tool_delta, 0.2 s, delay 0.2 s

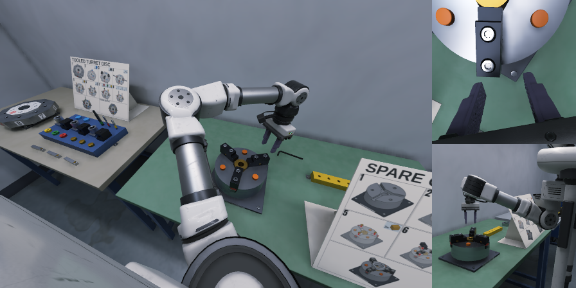R 223 426 430, -12 99 -6, -41 1 91, 46. Base. Camera 614, 0 70 72, 100 0 0

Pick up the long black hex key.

R432522520515503397500
